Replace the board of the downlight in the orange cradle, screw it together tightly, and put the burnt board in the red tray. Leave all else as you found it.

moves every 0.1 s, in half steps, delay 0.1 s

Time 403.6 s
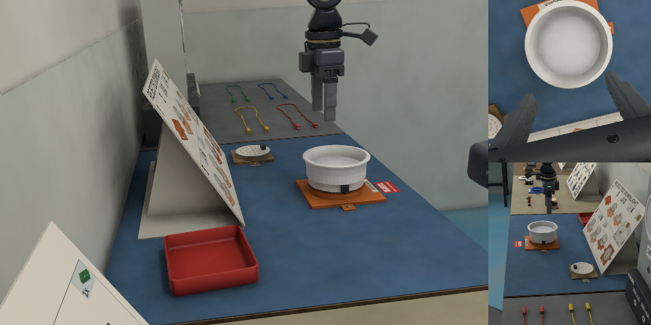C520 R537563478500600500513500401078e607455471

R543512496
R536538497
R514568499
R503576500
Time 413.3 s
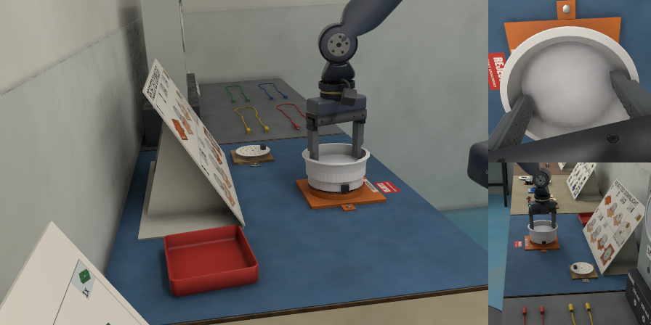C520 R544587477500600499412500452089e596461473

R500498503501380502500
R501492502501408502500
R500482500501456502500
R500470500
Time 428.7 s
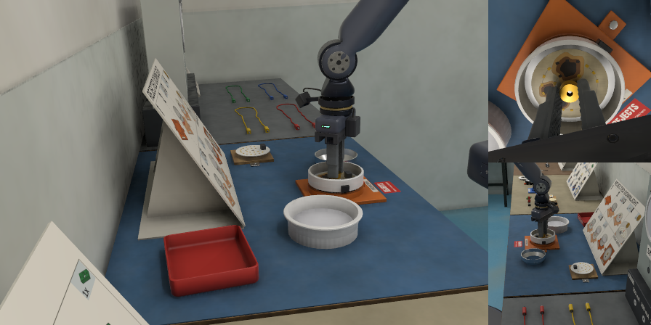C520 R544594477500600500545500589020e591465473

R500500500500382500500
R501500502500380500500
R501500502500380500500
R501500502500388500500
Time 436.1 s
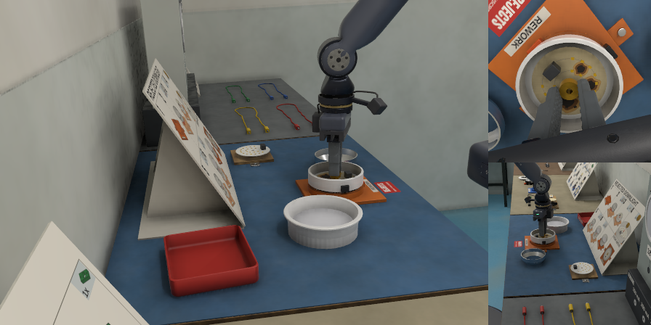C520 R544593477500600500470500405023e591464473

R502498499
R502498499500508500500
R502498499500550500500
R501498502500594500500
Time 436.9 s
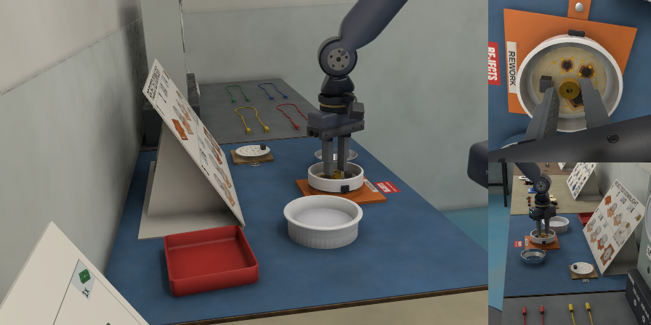C520 R544593477500600500410500456027e592464473

R500500500500622500500
R500500500500620500500
R501500502500620500500
R501498502500620500500
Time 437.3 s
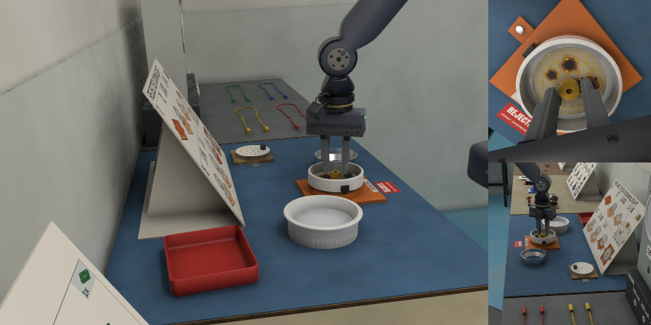C520 R544593477500600500410500543027e592464473

R500498500500620500500
R500500500500620500500
R503500500500620500500
R503500500498618501500
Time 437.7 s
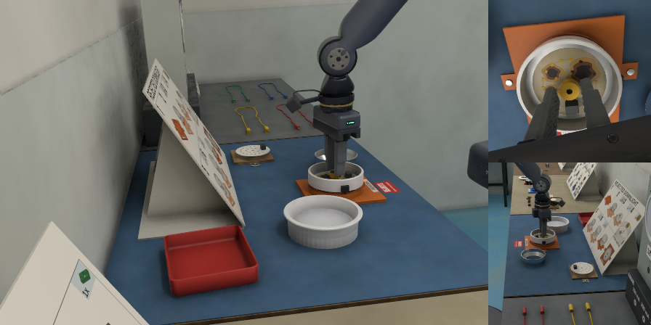C520 R544593477500600500478500598027e592464473

R500498500498618501500
R500498500500620500500
R500500500500620500500
R502500499500620500500
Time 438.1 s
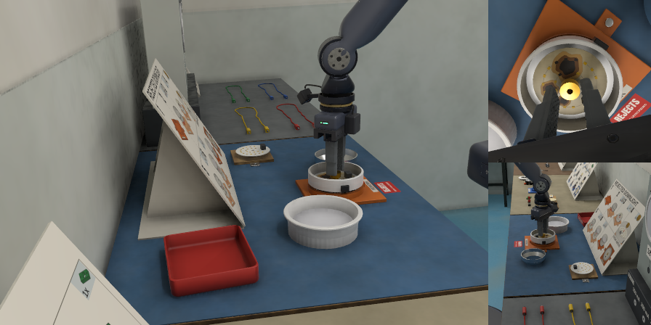C520 R544593477500600500562500578027e592464473

R503500500500618500500
R501498502500618500500
R501498502498620501500
R500500500498622501500
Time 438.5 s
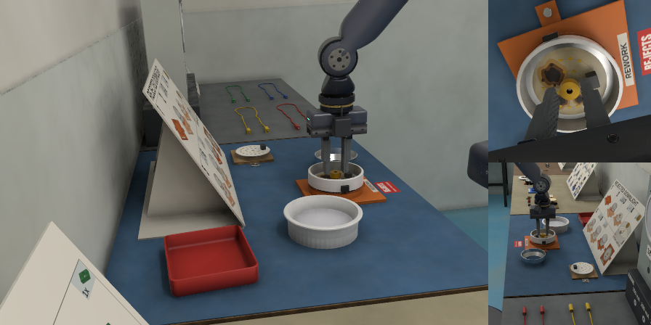C520 R544593477500600501600500501027e592464473

R500500500500620500500
R500500500500620500500
R503500500500618500500
R503502500500610500500
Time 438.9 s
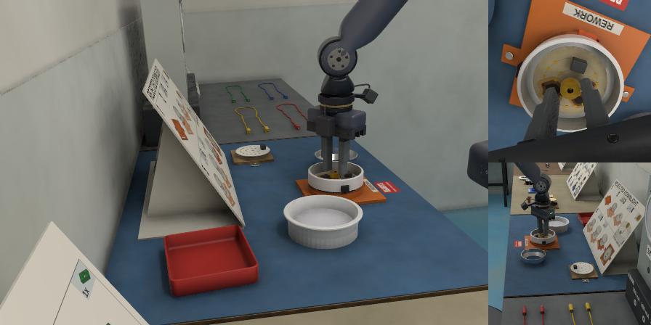C520 R544593477500600500562500422027e592464473

R500502500500568500500
R500500500500526500500
hold
hold
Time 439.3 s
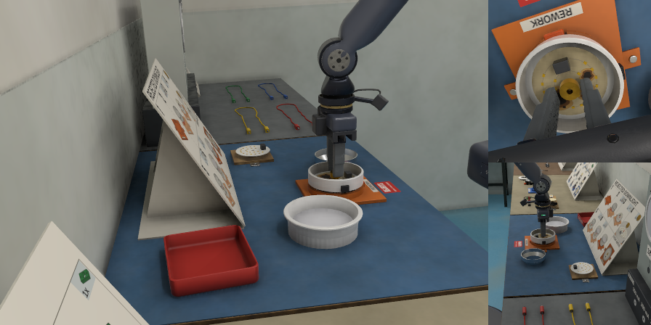C520 R544593477500600500514500401027e591464473

R503500500500500500473
hold
R500498500
hold
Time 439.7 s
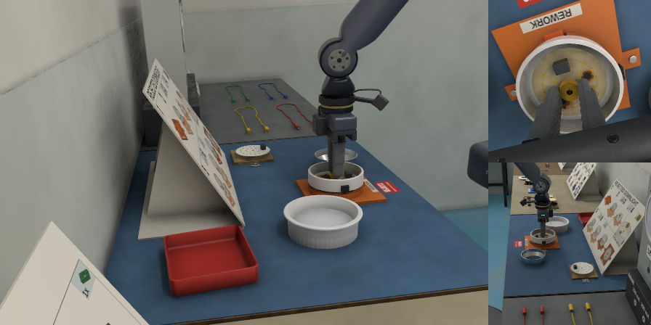C520 R544593477500600500513500401021e591464473

hold
hold
R500498500500450500500
R500498500500400500500
R501498502498380501500
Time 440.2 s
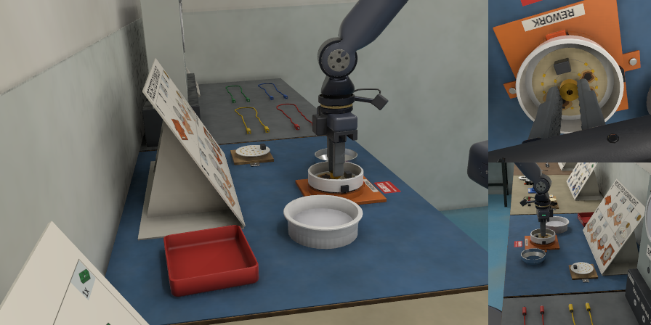C520 R544593477501600500527500404020e591464473

R501498502498380501500
R501498502501382502500
R501498502501380502500
R501498502500380500500
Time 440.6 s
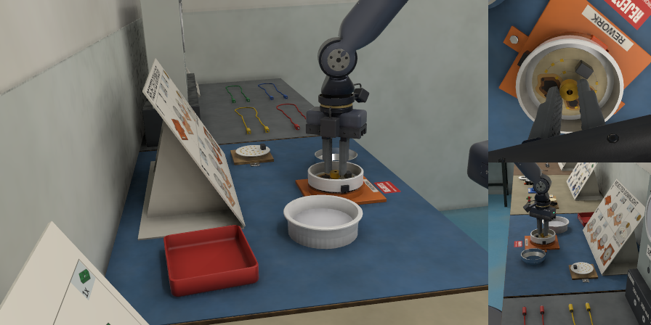C520 R544593477500600500592500461020e592464473

R501498502500380500500
R500498500500382500500
R500498500501382502500
R501500502501382502500
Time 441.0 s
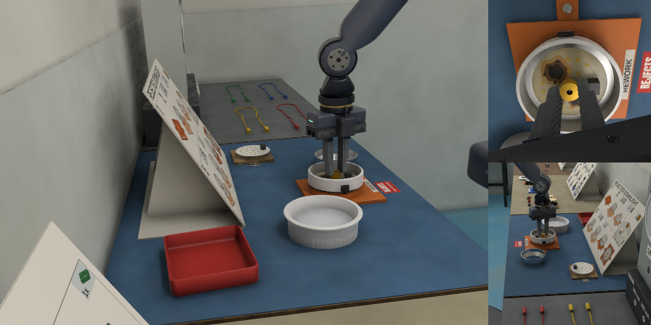C520 R544593477500600500588500548020e591464473

R501498502500380500500
R501498502502380499500
R501498502501380502500
R501498502501380502500
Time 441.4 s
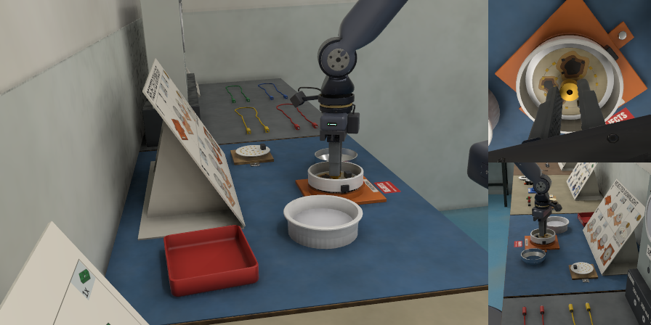C520 R544593477500600500518500598020e591464473

R501498502500382500500
R501498502502378499500
R501498502501380502500
R501500502501380502500
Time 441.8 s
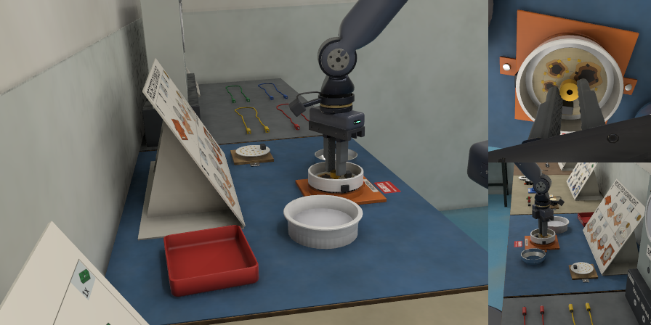C520 R544593477501600500434501575020e591464473

R500498500501380502500
R500498500501380502500
R500498500500380500500
R501498502500378500500
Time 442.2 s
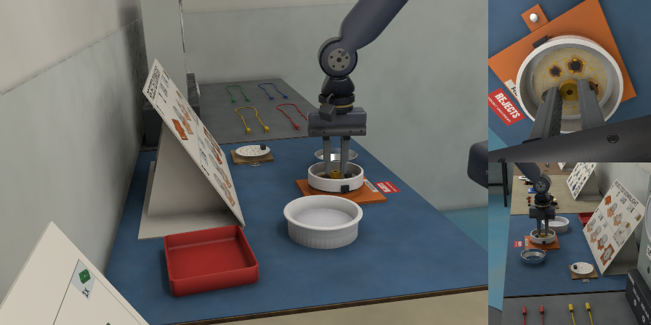C520 R544593477500600500400500496020e592464473

R501498502501380502500
R501498502501380502500
R501500502500388500500
R501500502500430500500
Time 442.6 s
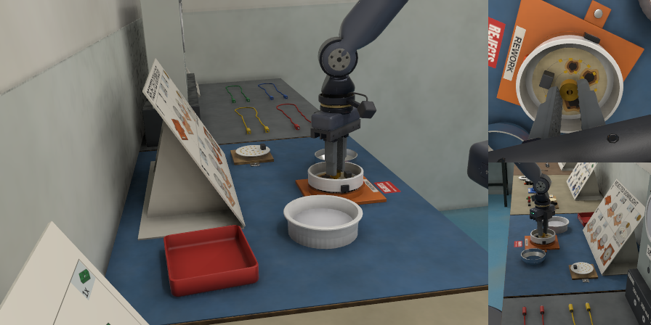C520 R544593477500600500442500419020e592464473

R501500502500474500500
hold
hold
R500498500500500500510
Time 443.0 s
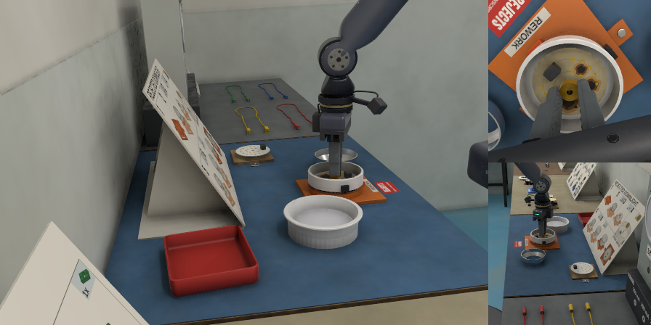C520 R544593477500600500470500405020e592464473

R500498500500500500507
hold
R501500502
R501500502500508500500
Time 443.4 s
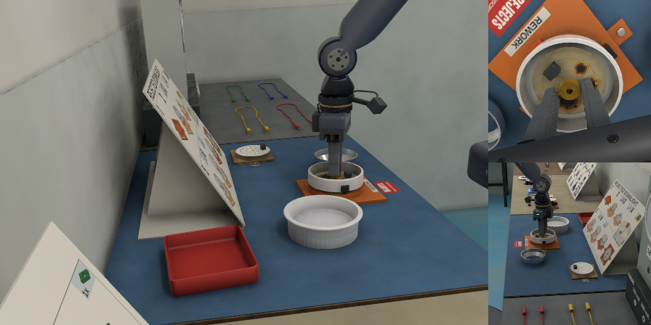C520 R544593477500600500470500405027e592464473

R503498500500550500500
R502496499500594500500
R500498500500614500500
R500498500500618500500
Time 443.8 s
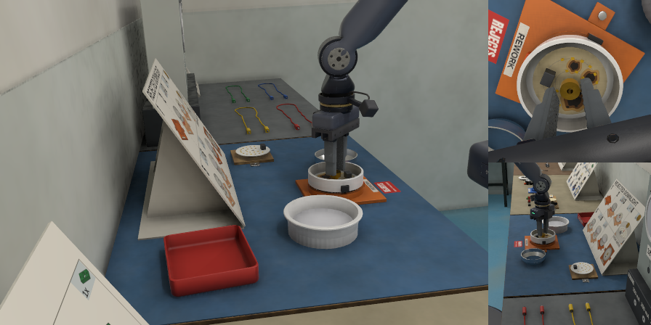C520 R544593477500600500430500429027e592464473

R501500502500622500500
R503500500500620500500
R502500499500620500500
R500498500500620500500
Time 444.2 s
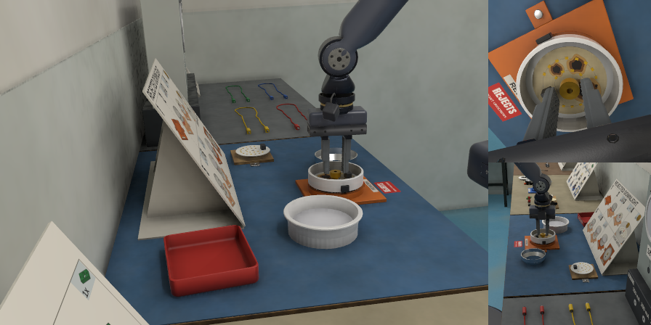C520 R544593477500600500401500511027e592464473

R500498500500620500500
R501500502499620498500
R501500502499620498500
R500500500500622500500
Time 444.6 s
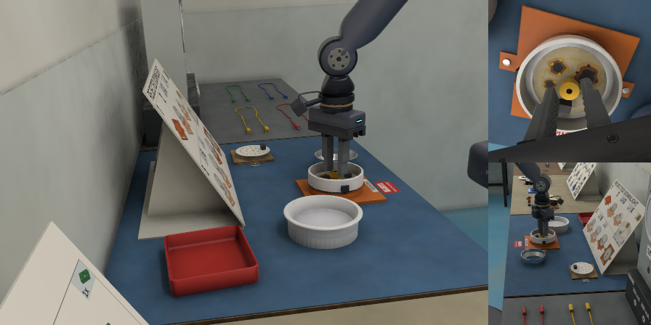C520 R544593477501600500446500584027e592464473

R502498499500620500500
R502498499500618500500
R501500502500620500500
R501500502500620500500
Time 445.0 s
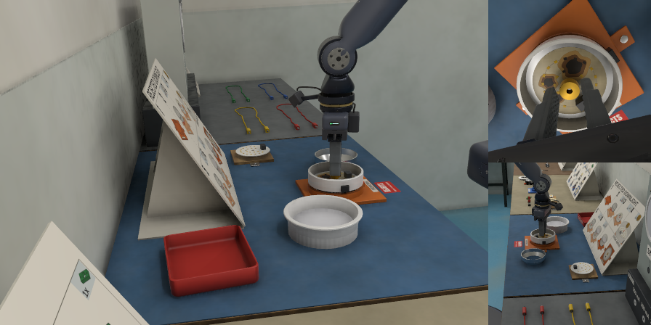C520 R544593477501600500532500595027e592464473

R501500502500620500500
R502498499500622500500
R502500499500622500500
R500500500500620500500
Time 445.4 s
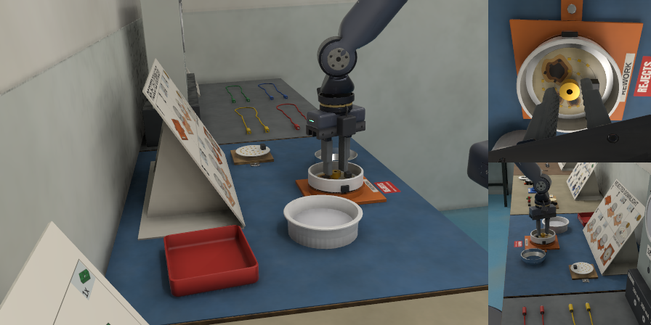C520 R544593477501600500595499533027e592464473

R500500500500618500500
R501498502500620500500
R503498500500622500500
R501500502500620500500
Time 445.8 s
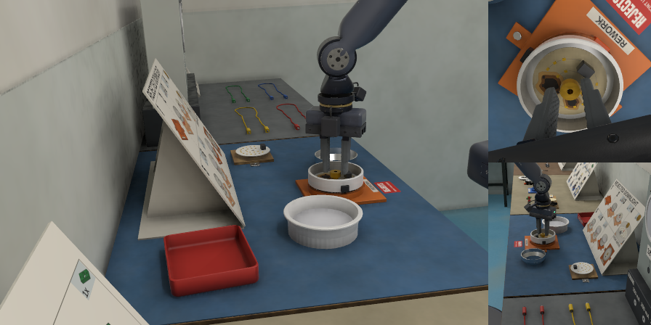C520 R544593477501600500585499447027e592464473

R500502500501620502500
R500502500501612502500
R502500499500568500500
R503500500500524500500
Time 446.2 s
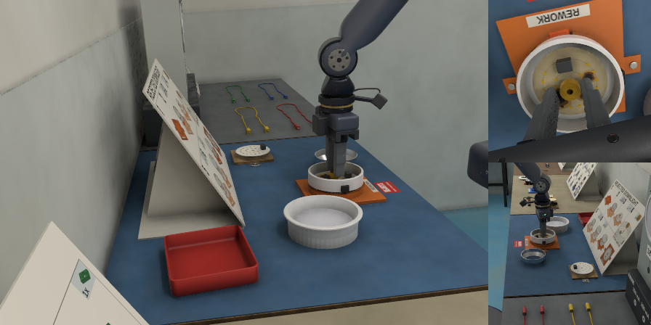C520 R544593477500600500518500402027e592464473

hold
R500498500
R500498500500500500473
hold
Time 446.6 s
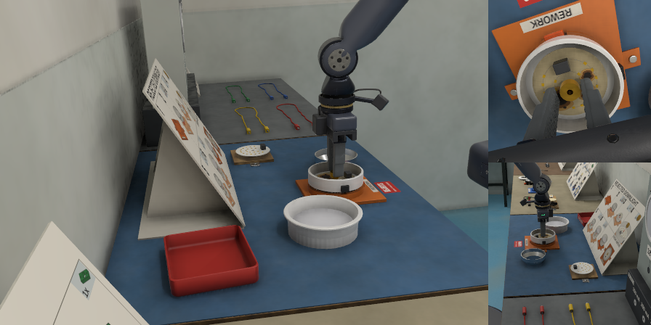C520 R544593477500600500513500401027e592464473

hold
hold
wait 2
R501500502500450500500
R501500502500400500500
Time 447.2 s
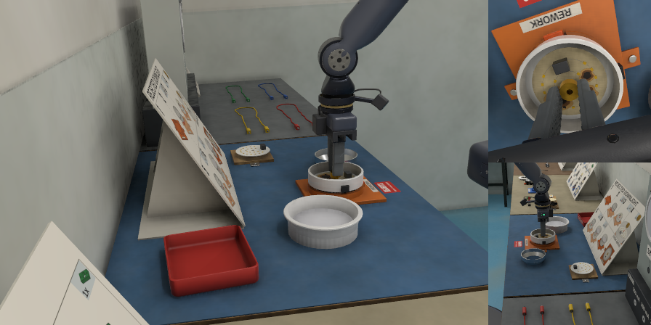C520 R544593477500600500513500401020e592464473

R501500502500382500500
R501500502500382500500
R501500502500380500500
R501500502500378500500
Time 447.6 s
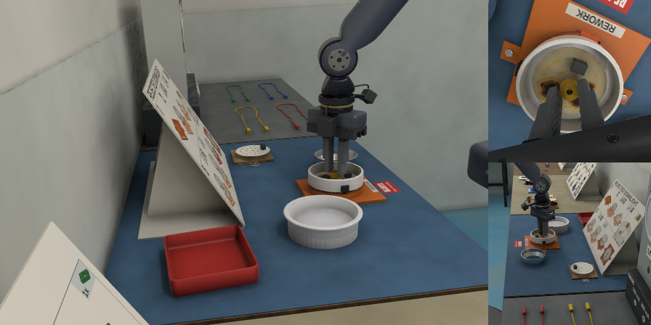C520 R544593477500600500581500441020e592464473

R501500502500380500500
R501500502500380500500
R501500502500380500500
R501500502500380500500
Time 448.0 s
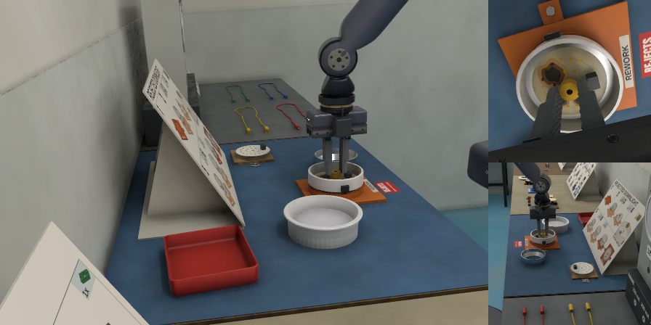C520 R544593477500600500596500527020e592464473

R501500502501380502500
R501500502501380502500
R501500502500380500500
R500500500500380500500
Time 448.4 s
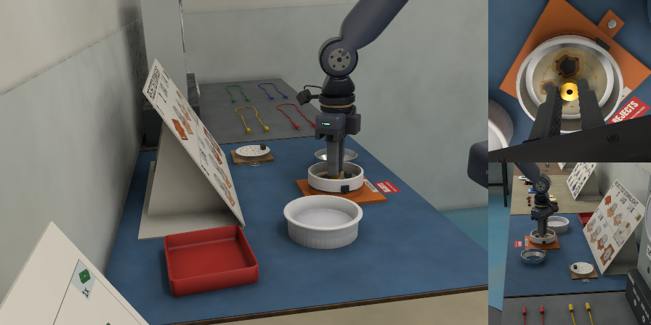C520 R544593477500600500539500592020e592464473

R500500500501380502500
R500500500501380502500
R501500502500382500500
R501500502500382500500
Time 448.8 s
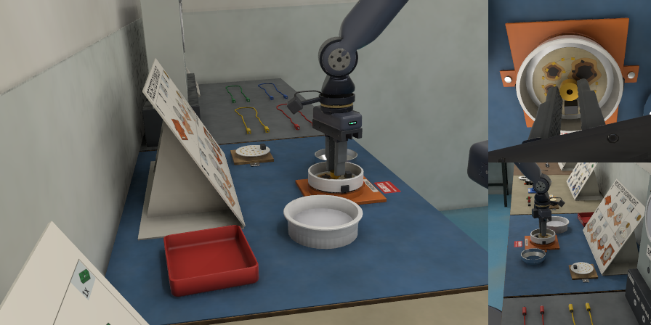C520 R544593477500600500452500588020e592464473

R501500502501380502500
R500500500501380502500
R500500500500380500500
R501500502500380500500
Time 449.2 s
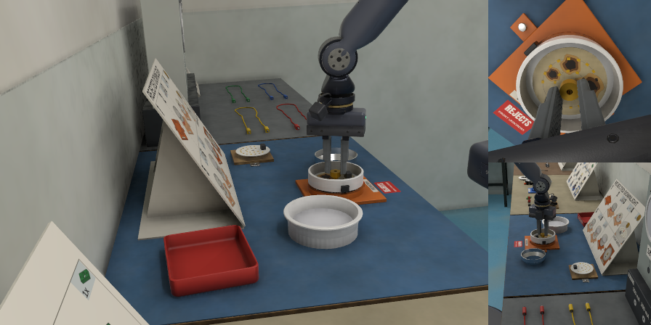C520 R544593477500600500401500517020e592464473

R501500502501380502500
R501500502501380502500
R501500502501382502500
R501500502500388500500
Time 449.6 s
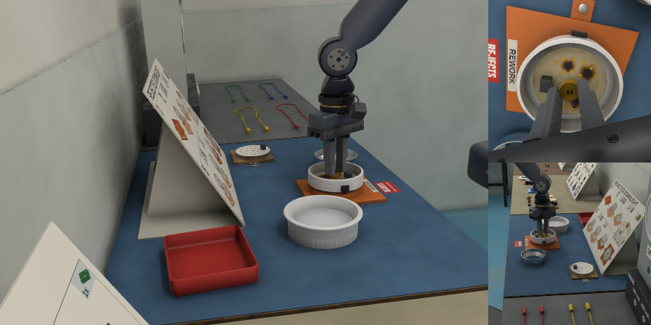C520 R544593477500600500425500434020e592464473

R501500502500428500500
hold
R500500500500496500500
hold
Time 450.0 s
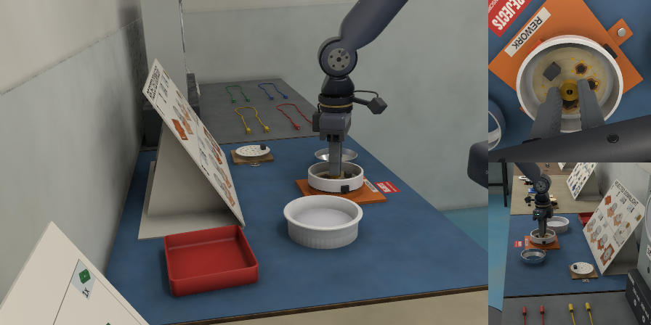C520 R544593477500600500469500405020e592464473

hold
R501500502500500500510
R501500502500500500507
hold
hold
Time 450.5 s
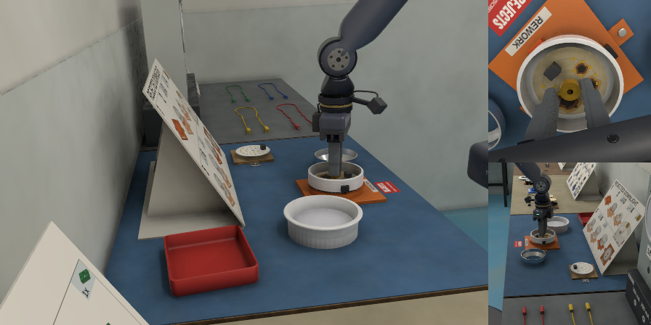C520 R544593477501600500470500405029e592464473

R500498500500508500500
R500498500500550500500
R502496499500594500500
R502498499500616500500
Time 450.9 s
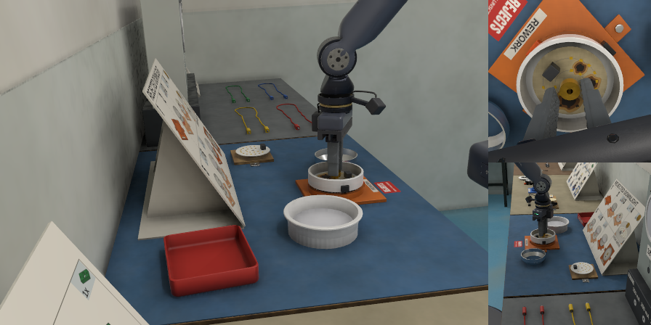C520 R544593477501600500456501410027e592464473

R501498502500618500500
R501500502500620500500
R500500500500620500500
R502500499500620500500
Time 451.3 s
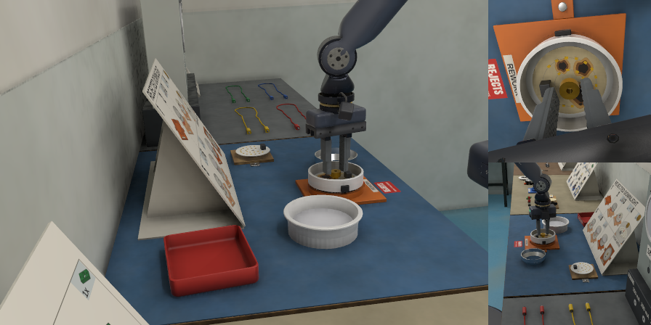C520 R544593477501600500403501477027e592464473

R500498500500620500500
R501498502500620500500
R501500502500620500500
R503500500500620500500
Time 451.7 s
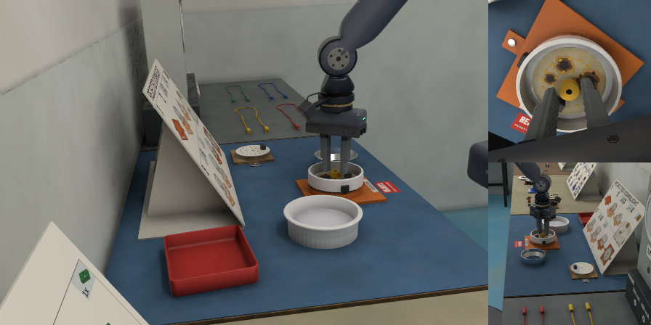C520 R544593477500600500422500562027e592464473

R502500499500620500500
R500498500500620500500
R500500500500620500500
R500500500500620500500
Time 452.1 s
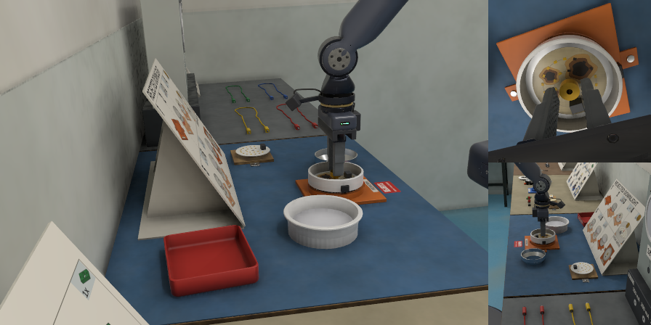C520 R544593477500600500500500600027e592464473

R500500500498618501500
R503498500498620501500
R503498500500622500500
R500500500500622500500
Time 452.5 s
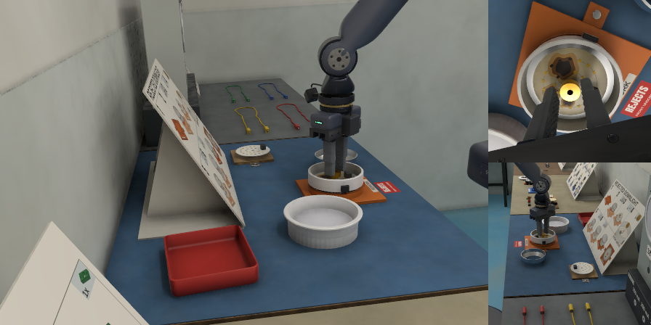C520 R544593477500600500578500563027e592464473

R500500500500620500500
R501500502500620500500
R501498502500618500500
R500498500498618501500
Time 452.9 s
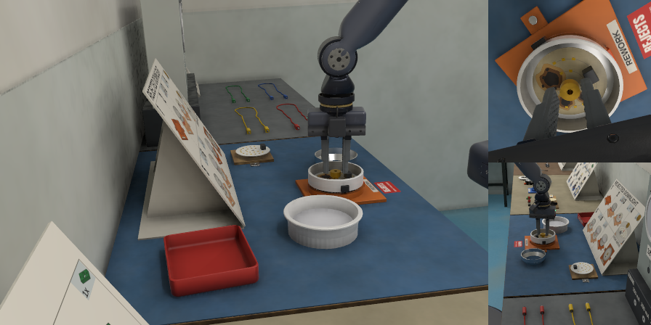C520 R544593477500600501597500477027e592464473

R502500499498620501500
R503502500500620500500
R501502502500610500500
R500500500500568500500
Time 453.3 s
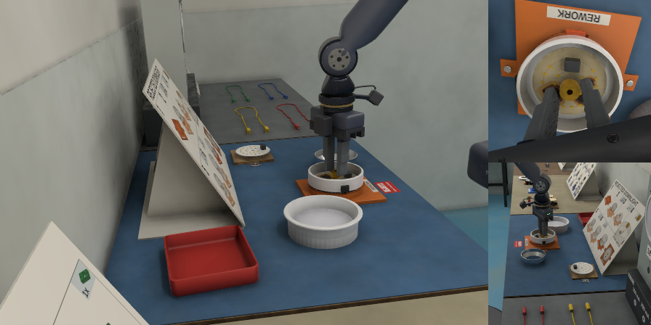C520 R544593477500600500543500410027e592464473

R502500499500526500500
hold
hold
R501500502500498500473
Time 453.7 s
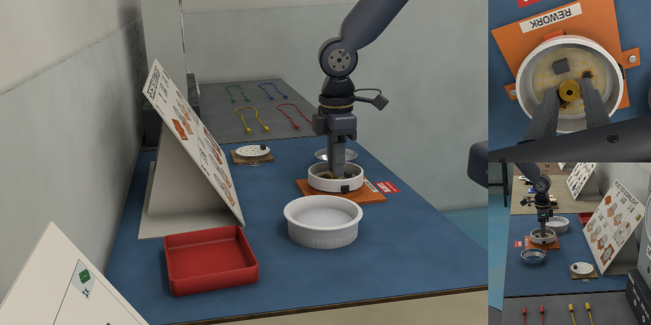C520 R544593477500600500513500401027e592464473

hold
R500498500500500500500
hold
hold
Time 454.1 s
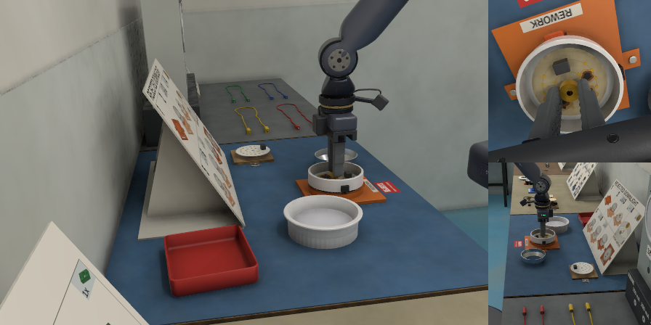C520 R544593477500600500514500401020e591464473

hold
R501498502500450500500
R501498502500400500500
R501498502500384500500
